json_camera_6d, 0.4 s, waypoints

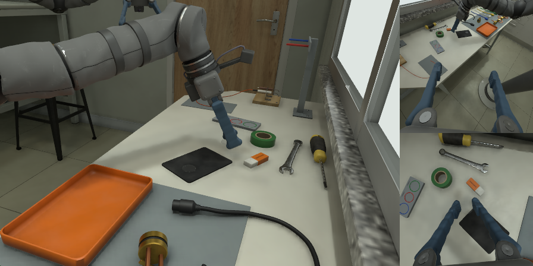R 69 8 653, 40 81 43, 10 43 -90, 30. L -177 -341 935, 21 88 -43, -95 9 -28, 124. Camera 318, 5 -91 -41
{"right": {"position": [0.069, 0.008, 0.653], "rotation": [0.914, -0.396, -0.090, 0.096, 0.426, -0.899], "gripper": 0.030}, "left": {"position": [-0.177, -0.341, 0.935], "rotation": [0.207, -0.472, -0.857, -0.955, 0.093, -0.282], "gripper": 0.124}}

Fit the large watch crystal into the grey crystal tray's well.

{"right": {"position": [0.071, -0.074, 0.798], "rotation": [0.753, -0.657, 0.026, 0.389, 0.414, -0.823], "gripper": 0.028}, "left": {"position": [-0.177, -0.341, 0.935], "rotation": [0.207, -0.473, -0.857, -0.955, 0.093, -0.282], "gripper": 0.124}}
